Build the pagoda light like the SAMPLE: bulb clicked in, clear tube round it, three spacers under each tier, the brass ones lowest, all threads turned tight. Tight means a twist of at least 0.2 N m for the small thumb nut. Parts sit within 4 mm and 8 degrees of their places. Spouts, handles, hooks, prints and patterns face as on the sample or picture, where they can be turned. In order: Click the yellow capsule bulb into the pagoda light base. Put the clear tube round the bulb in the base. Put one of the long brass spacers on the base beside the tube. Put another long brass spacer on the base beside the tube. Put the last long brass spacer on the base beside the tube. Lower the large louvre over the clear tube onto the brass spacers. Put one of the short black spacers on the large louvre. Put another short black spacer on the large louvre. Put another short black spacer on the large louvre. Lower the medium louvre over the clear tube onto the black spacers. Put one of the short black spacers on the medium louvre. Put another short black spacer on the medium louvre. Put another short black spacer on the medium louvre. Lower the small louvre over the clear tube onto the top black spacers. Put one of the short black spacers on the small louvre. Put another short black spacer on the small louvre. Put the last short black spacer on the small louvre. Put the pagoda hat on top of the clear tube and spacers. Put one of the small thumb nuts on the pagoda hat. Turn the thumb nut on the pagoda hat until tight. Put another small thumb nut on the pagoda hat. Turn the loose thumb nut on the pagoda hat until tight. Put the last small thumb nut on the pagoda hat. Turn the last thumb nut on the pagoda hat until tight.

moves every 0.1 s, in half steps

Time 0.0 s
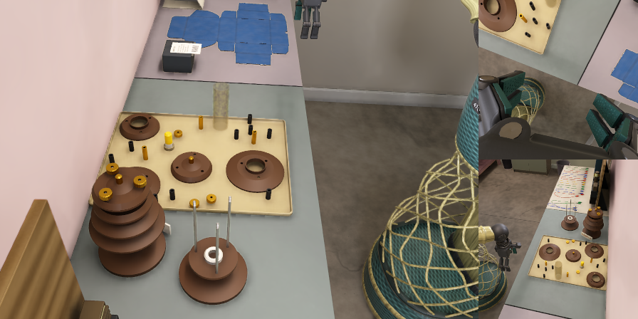C544 R560667576500600500493500600112e651577649

R500500498
B500500502
B501500508
B502500517
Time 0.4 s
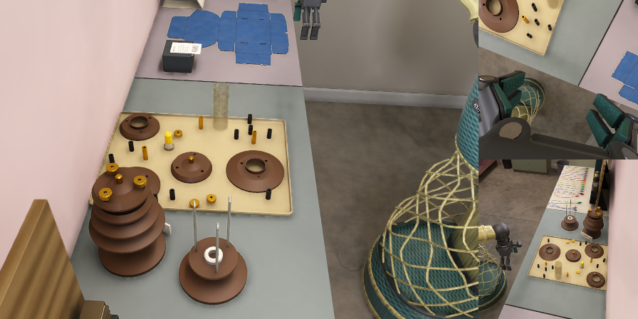C544 R559666574500600500492500600112e649577648

B502500526
B502500534
R501498496 B503500541
B504500548
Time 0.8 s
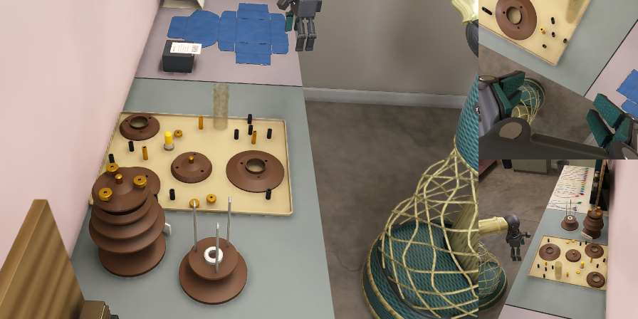C544 R552666554500600500481500598112e634577639

B505500554
R498500498 B506500561
B506500567
R501500496 B506500572
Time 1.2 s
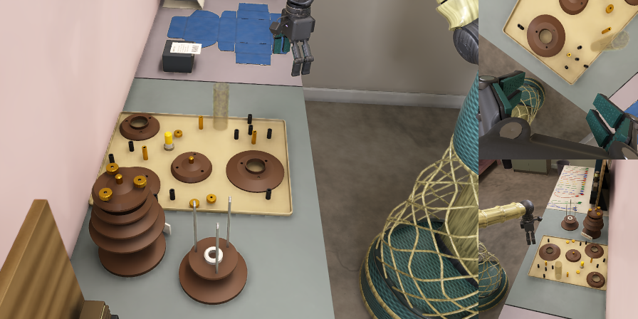C544 R543667520500600500463500593112e610576620

B506500575
B507501579
R500498498 B507501581
B507501582
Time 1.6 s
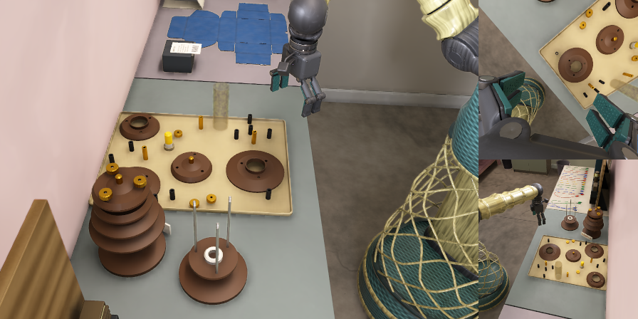C544 R543667474500600500442500581112e584576588

B507501582
R504498499 B508501582
B507501580
B507501579
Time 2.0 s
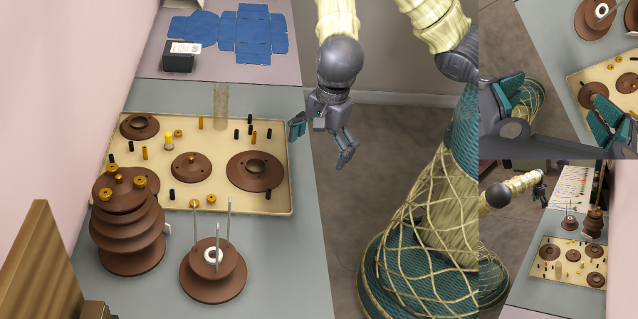C544 R554667429500600500423500564112e565576549

B507501576
B506500572
R500500500 B505500568
B505500563
